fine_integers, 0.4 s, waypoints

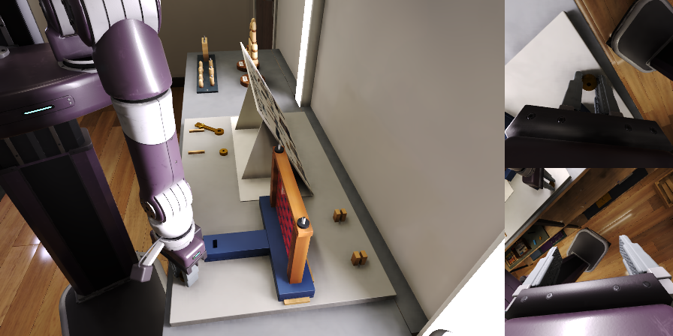R 319 -146 319, 16 41 -90, 67 -72 -21, 94. L 383 206 30, 0 0 -100, -93 -37 0, 24. Base. Camera 749 143 602, -66 39 -64, 51 86 1
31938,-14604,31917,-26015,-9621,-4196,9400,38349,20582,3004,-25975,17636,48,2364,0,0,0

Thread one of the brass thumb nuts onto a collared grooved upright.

32014,-14574,31907,-26018,-9624,-4205,9400,38432,20645,4126,-25979,17656,86,1261,1,1,0
